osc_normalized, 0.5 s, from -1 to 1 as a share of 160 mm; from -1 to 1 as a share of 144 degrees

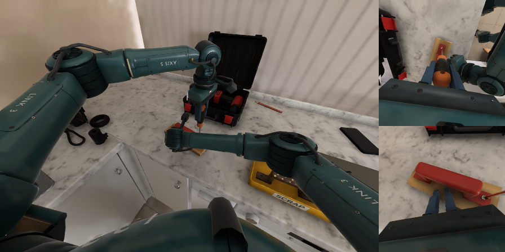R 530 137 34, 67 9 -74, 12 -99 -2, 14. L 515 54 197, 2 3 -100, -92 40 -1, 32. Base. Head 11 43. Camera 110 16 516, 72 15 -68, 20 -98 0

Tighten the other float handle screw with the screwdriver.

[0.000, 0.000, 0.000, 0.000, 0.000, 0.000, 0.74, -0.014, -0.011, -0.004, 0.000, 0.002, 0.447, 1.00, 0.000, 0.000, 0.000, 0.000, 0.000]
